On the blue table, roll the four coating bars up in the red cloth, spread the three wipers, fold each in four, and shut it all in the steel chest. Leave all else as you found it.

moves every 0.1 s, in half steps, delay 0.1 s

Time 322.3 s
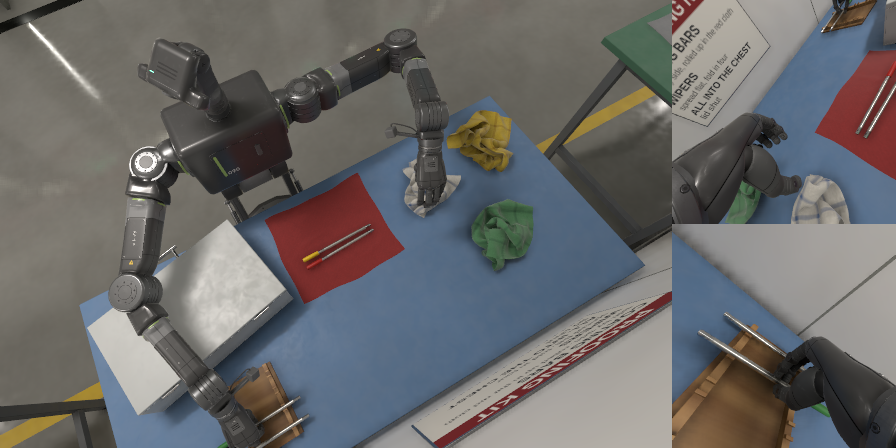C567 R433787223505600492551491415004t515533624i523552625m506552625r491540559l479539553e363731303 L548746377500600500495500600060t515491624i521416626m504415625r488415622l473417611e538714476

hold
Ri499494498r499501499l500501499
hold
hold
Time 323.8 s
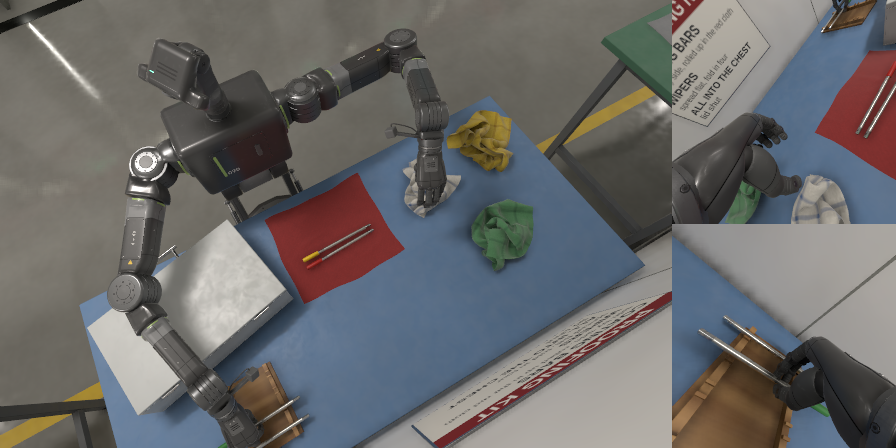C567 R433784223505600492552491415004t515533624i524552625m506552625r490542556l478542551e362730303 L548746377500600500495500600060t515491624i521416626m504415625r488415622l473417611e538714476

R497474500
R499474502
R499482502
hold
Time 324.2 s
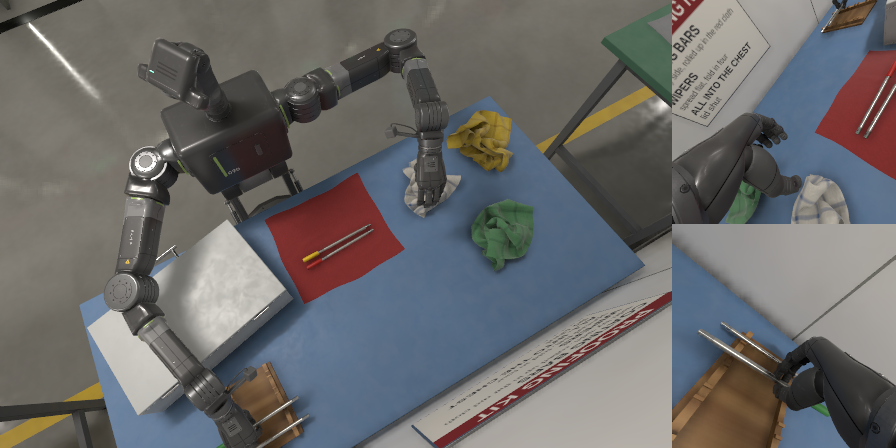C567 R433780223505600492551491415004t515533624i524552625m506552625r490542556l478542551e362728303 L548746377500600500495500600060t515491624i521416626m504415625r488415622l473417611e538714476

R497496500
hold
hold
R511488512
R524478521
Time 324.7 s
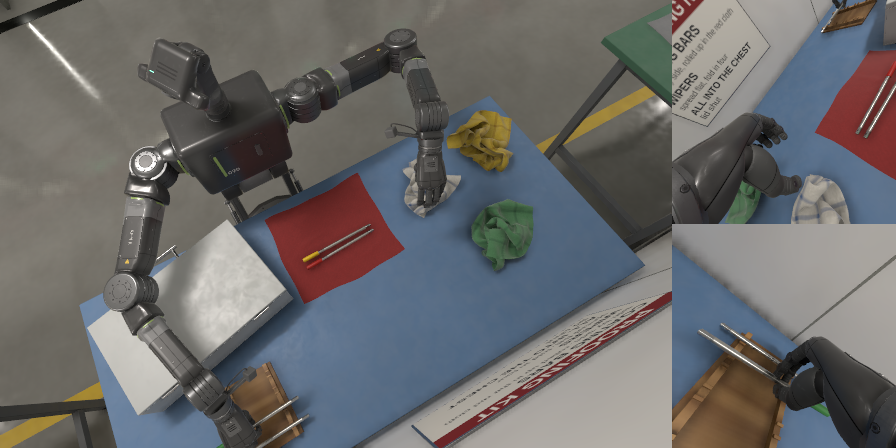C567 R434779224505600492551491415004t515533624i524552625m506552625r490542556l478542551e362728303 L548746377500600500495500600060t515491624i521416626m504415625r488415622l473417611e538714476

R533472526
R535474527
R536478531
R538482535e514488496
